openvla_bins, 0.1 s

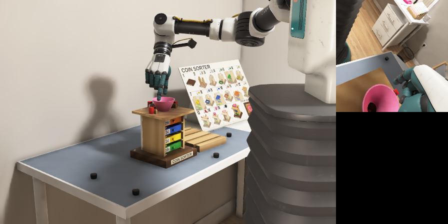R -21 -62 1427, -3 97 25, -19 24 -95, 61, tips 15 -5 124, 15 100 125, 6 43 74, -10 40 66, -21 39 60. Base. Camera 516, -1 -97 -24

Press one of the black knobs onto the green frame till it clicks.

114 126 129 130 135 131 123 128 130 128 128 124 128 128 128 128 128 128 128 128 128 128 128 128 128
